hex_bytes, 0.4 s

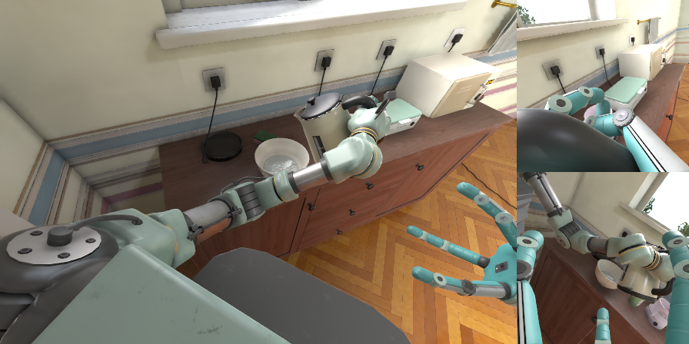R 286 323 149, -79 0 61, 61 -1 79, 142, tips 0 -82 147, 71 41 147, -71 41 147. L 326 317 524, 49 -1 87, 81 -36 -46, 17, tips 0 -31 101, 8 -2 145, -9 -4 146. Camera 622, 0 75 66, 100 0 0

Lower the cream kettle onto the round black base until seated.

8017FF8058008008000008008008008008008008008008008B03608248D77EA990E01800800800800800800800800800
